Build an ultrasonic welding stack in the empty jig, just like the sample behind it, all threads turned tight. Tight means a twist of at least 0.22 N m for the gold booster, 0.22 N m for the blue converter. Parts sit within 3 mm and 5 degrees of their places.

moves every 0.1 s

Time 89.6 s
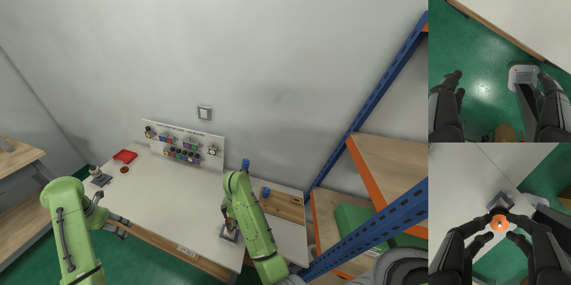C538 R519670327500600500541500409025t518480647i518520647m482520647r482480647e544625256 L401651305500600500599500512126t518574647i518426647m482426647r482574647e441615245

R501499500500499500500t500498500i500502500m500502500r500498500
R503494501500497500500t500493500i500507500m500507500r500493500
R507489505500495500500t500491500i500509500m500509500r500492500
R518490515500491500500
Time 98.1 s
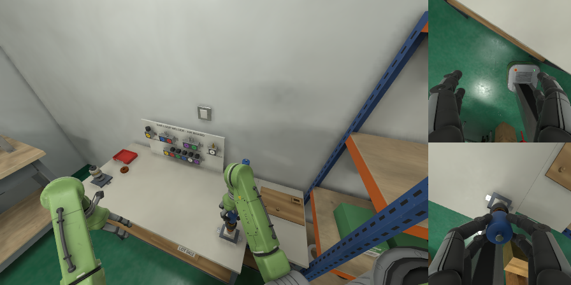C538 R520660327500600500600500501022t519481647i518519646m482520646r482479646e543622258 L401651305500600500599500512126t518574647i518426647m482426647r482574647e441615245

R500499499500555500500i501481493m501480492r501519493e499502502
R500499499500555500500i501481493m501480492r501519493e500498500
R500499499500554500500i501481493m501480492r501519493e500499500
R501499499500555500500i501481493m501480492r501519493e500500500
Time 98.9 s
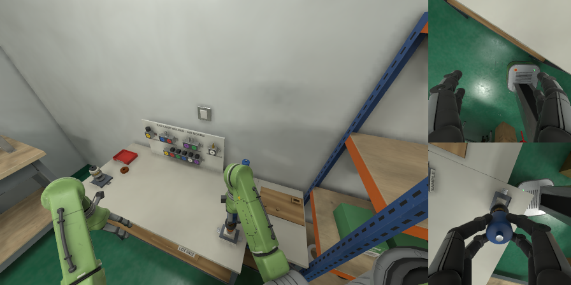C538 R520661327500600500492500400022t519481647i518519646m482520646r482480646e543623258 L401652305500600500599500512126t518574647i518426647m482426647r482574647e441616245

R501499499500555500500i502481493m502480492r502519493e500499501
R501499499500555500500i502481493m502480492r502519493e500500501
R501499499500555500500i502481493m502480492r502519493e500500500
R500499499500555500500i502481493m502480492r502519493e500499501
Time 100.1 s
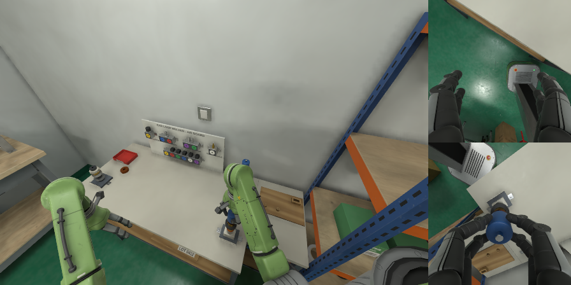C538 R520661327500600500447500585022t519481647i518519646m482520646r482480646e543623258 L401652305500600500599500512126t518574647i518426647m482426647r482574647e441616245

R500499499500555500500i502481493m502480492r502519493e500500500
R501499499501555500500i502481493m502480492r502519493e500501500
R501499499501555500500i502481493m502480492r502519493e500501500
R501499499500555500500i502481493m502480492r502519493
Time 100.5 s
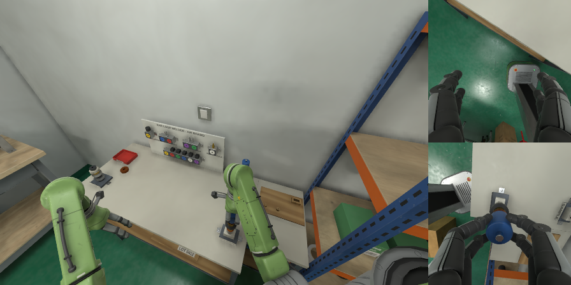C538 R520660327500600500527500596022t519481646i518519646m482520646r482480646e543623258 L401651305500600500599500512126t518574647i518426647m482426647r482574647e441616245

R501499499500542500500i502481493m502480492r502519493
R501499499500520500500i502481493m502480492r502519493
Ri502481493m502480492r502519493
Ri502481493m502480492r502519493
Ri502481493m502480492r502519493
R500500499t499507498i501490497m501490497r501510497
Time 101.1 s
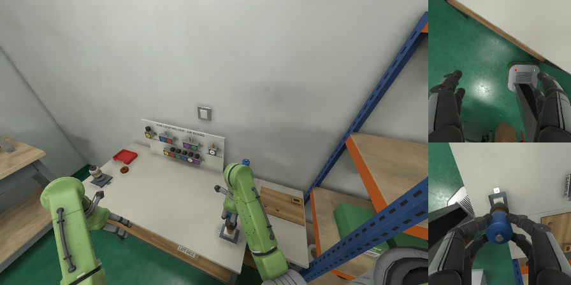C538 R520660327500600500553500585022t519481647i518519646m482520646r482480646e543625259 L401651305500600500599500512126t518574647i518426647m482426647r482574647e441616245

Rt500499500i500499500m500499500r500501500
Ri500501500m500501500r500499500
Rt500499500i500501500m500501500r500499500
Rt500498500i500502500m500502500r500498500
Rt500497500i500503500m500502500r500497500
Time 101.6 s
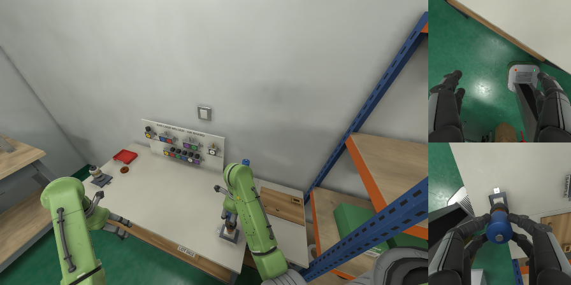C538 R519660327500600500553500585027t519478647i518521647m482523647r482477647e543625259 L401651305500600500599500512126t518574647i518426647m482426647r482574647e441616245

Rt500492500i500508500m500507500r500493500
Ri500508500r500493500
Rt500496500i500505500m500504500r500497500
hold
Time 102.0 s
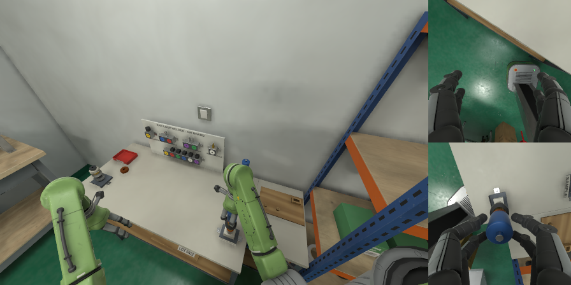C538 R519661327500600500553500585041t519471647i518529647m482528647r482471647e543625259 L401651305500600500599500512126t518574647i518426647m482426647r482574647e441616245

R501500499500488500500
R501500499500466500500
R500499499500450501500e502489496 Le500501500
R500499498500446501500
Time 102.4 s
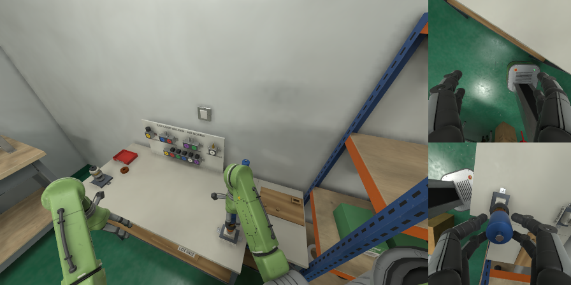C538 R519662327500600500500500600041t519472647i518529647m482528647r482472647e543624258 L401652305500600500599500512126t518574647i518426647m482426647r482574647e441617245

R501499499500446500500
R501500499500445500500e500499499
R500499499500445500500
R500500499500445500500e500500500
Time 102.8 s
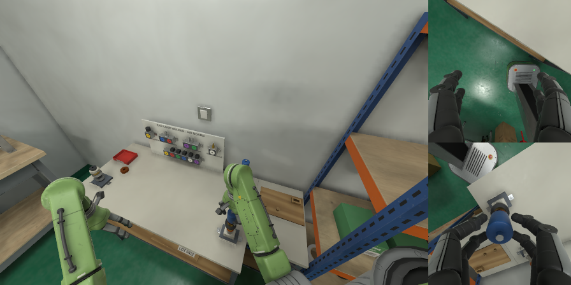C538 R519661327500600500426500568041t519472647i518529647m482528647r482472647e543620257 L401652305500600500599500512126t518574647i518426647m482426647r482574647e441616245

R501499499500445500500
R501499499500445500500e500499500
R501499499500445500500e500501501
R500499499500445500500e500501501
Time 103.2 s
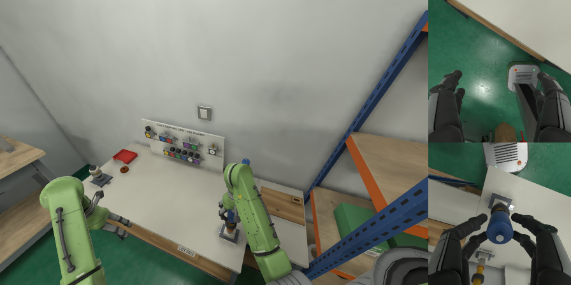C538 R520660327500600500400500490041t519472647i518529647m482528647r482472647e543619257 L401651305500600500599500512126t518574647i518426647m482426647r482574647e441615245

R500499499500446500500e500501501
R500500499500446500500e500500501
R500500499500445500500e500500501
R501499499500445500500e500502501 Le500499500
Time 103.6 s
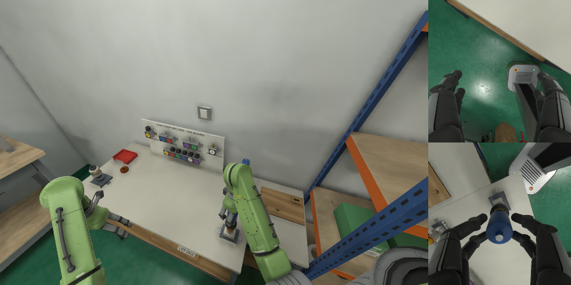C538 R519660327500600500440500420041t519472647i518529647m482528647r482472647e543619257 L401651305500600500599500512126t518574647i518426647m482426647r482574647e441615245

R501499499500445500500
R500499499500445500500e500500500
R500499499500445500500e500501501
R501500499500445500500e500500500
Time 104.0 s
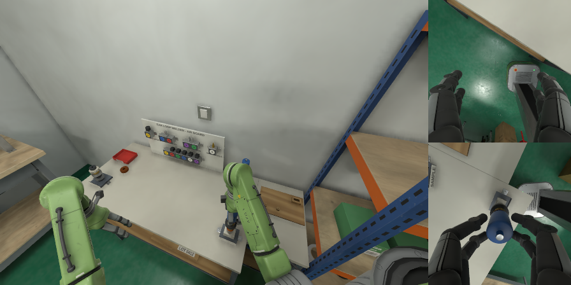C538 R519660327501600500519500402041t519472647i518529647m482528647r482472647e543619257 L401651305500600500599500512126t518574647i518426647m482426647r482574647e441615245

R501500499500445501500e500501500 Le500499500
R500499499500445501500e500500500
R500499499500445500500e500500501
R501500499500445500500e500500500
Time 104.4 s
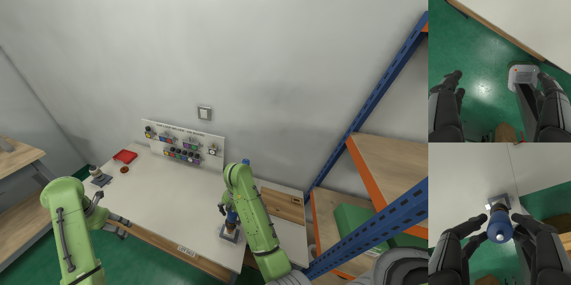C538 R519660327500600500586500448041t519472647i518529647m482528647r482472647e543619257 L401651305500600500599500512126t518574647i518426647m482426647r482574647e441615245

R501499499500445500500t500506500i500494500m500494500r500505500e500501500
R501499499500445500500e500500500
R500500499500458500500t500506500m500494500r500505500
R500500499500480500500t500506500i500494500m500494500r500505500e500502500
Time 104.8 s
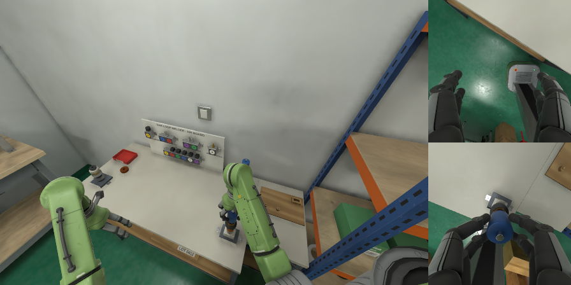C538 R519660327500600500599500514030t519478647i518523647m482523647r482476647e543619257 L401651305500600500599500512126t518574647i518426647m482426647r482574647e441615245

R501499499t500506500i500494500m500494500r500505500
Rt500501500m500499500r500505500
Rt500503499i500497499m500497499r500501500
Rt499508497i500490496m500489496r500508497
R500500499500504500500t499514495i500483493m500482493r500516494
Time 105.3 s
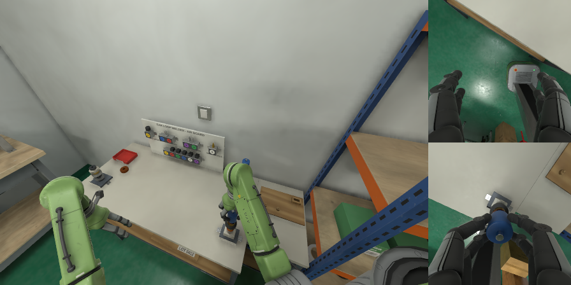C538 R519660327500600500599500515025t519480647i518521647m482521647r482479647e543620257 L401651305500600500599500512126t518574647i518426647m482426647r482574647e441615245

R500499499501523500500t500517493i500479491m500477491r500521491
R501499499501543500500t500516494i500480492r500519493
R501499499500553500500e499503502
R500499499500555500500m500479492
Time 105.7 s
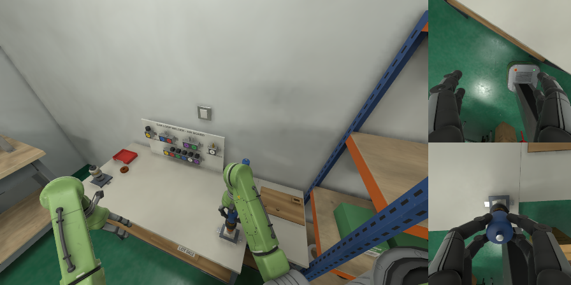C538 R520660327501600500588499452023t519481646i518520646m482520647r482480646e543622258 L401651305500600500599500512126t518574647i518426647m482426647r482574647e441615245

R500499499500555500500e500501501
R500499499500555500500e500498500
R501499499500554500500e500498500
R501499499501554500500e500500500
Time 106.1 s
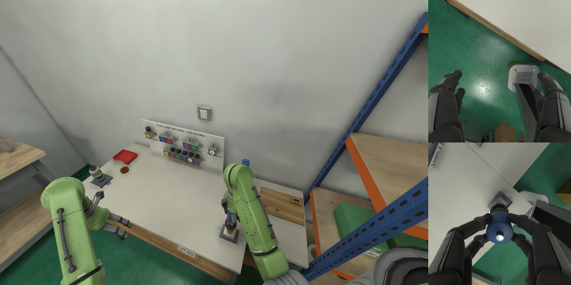C538 R519661327500600500525500403023t519481646i518520646m482520647r482480646e543623258 L401652305500600500599500512126t518574647i518426647m482426647r482574647e441616245

R500499499501555500500e500500500
R500499499500555500500e500499501
R501499499500555500500e500498501
R501499499500555500500
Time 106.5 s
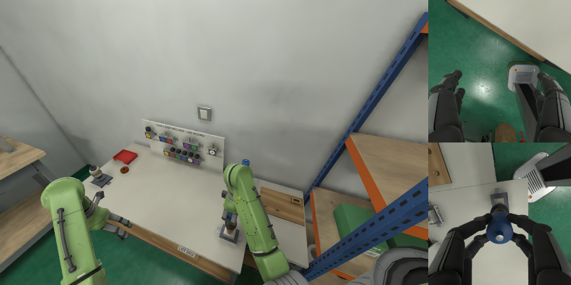C538 R519661327500600500445500417023t519481646i518520646m482520646r482480646e543623258 L401652305500600500599500512126t518574647i518426647m482426647r482574647e441616245

R500499499500555500500e500502501
R500499499500555500500e500498500
R501499499500555500500e500498500
R501499499500555500500e500500500
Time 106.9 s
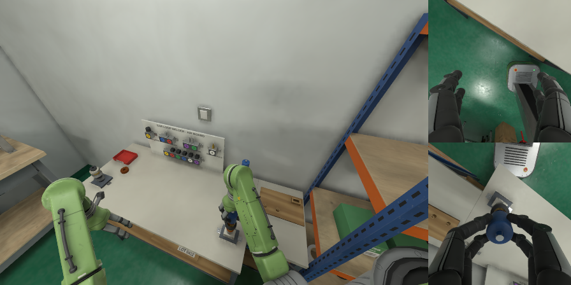C538 R520662327500600500401500485023t519481646i518520646m482520646r482480646e543624258 L401652305500600500599500512126t518574647i518426647m482426647r482574647e441616245

R500499499500555500500e500501501
R500499499500555500500e500500500
R501499499500554500500e500499500
R501499499500554500500e500500500
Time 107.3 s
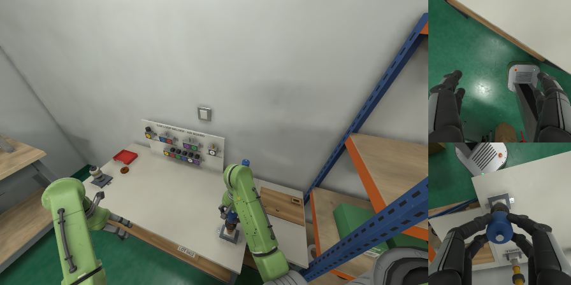C538 R519662327500600500422500562023t519481646i518520646m482520646r482480646e543624258 L401652305500600500599500512126t518574647i518426647m482426647r482574647e441616245

R500499499500555500500e500500500
R500499499500555500500e500499500
R501499499500555500500e500499500
R501499499500555500500t499511496i500485495m500484494r500514495e500502500
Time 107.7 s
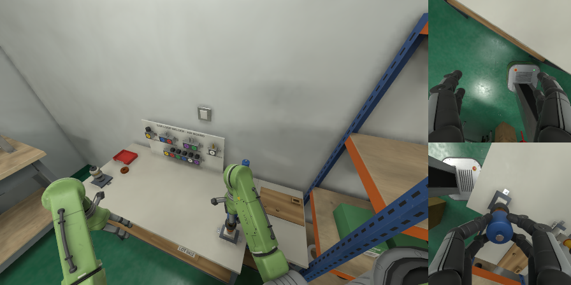C538 R520662327500600500494500600023t519481646i518520646m482520646r482480646e543624258 L401652305500600500599500512126t518574647i518426647m482426647r482574647e441616245

R500499499500555500500t500504499i500495499m500494499r500505499
R500499499500551500500t500499500i500501500m500501500r500499500
R501500499500532500500t500499500i500501500m500501500r500499500
R501500499t500498500i500502500m500501500r500498500
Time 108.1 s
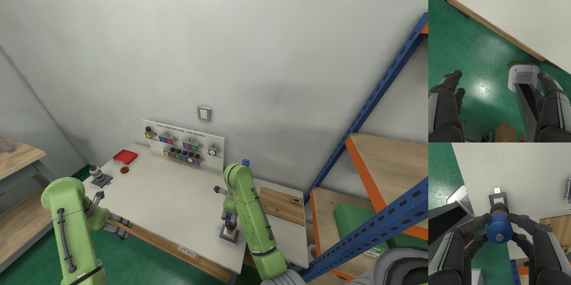C538 R519661327500600500551500586027t519479647i518521647m482522647r482478646e543626259 L401652305500600500599500512126t518574647i518426647m482426647r482574647e441616245

Rt500498500i500502500m500502500r500498500
Rt500494500i500506500m500505500r500494500
Rt499493500i500507500m500507500r500492500
Ri500505500r500494500
